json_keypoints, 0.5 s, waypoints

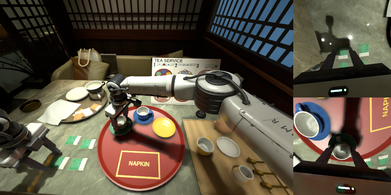R 494 129 41, 6 12 -99, -88 47 0, 72. L 324 392 34, 1 0 -100, 100 -7 1, 55. Base. Camera 154 -2 515, 75 -1 -66, -2 -100 0
{"right": {"points": [486.9, 114.6, 159.7, 534.9, 107.7, 40.7, 453.8, 150.7, 40.9]}, "left": {"points": [323.5, 392.2, 153.6, 361.4, 389.2, 33.8, 286.8, 394.5, 33.4]}, "base": [0.0, 0.0, 0.000]}

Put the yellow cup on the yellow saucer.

{"right": {"points": [486.4, 113.2, 182.4, 539.0, 104.1, 63.5, 448.7, 151.5, 63.6]}, "left": {"points": [323.3, 391.9, 153.9, 361.2, 389.0, 34.0, 286.6, 394.2, 33.7]}, "base": [0.0, -0.1, 0.000]}
